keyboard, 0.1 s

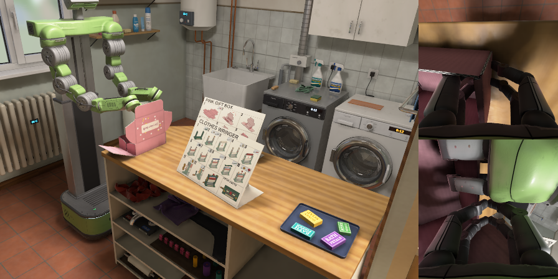R -267 784 1831, 53 70 47, 37 -70 62, 0, tips 19 -6 146, 18 5 146, -18 5 146, -18 -6 146. L -317 868 1871, -5 98 -18, 64 17 75, 3, tips 18 9 143, 18 -10 142, -18 -9 143, -18 9 143. Base. Camera 1739, 2 43 90, 100 -4 0

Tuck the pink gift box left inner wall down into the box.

R> f6 w1 q1 ring 0 -1 0 L> s1 x3 middle 0 1 -2 ring 0 0 1
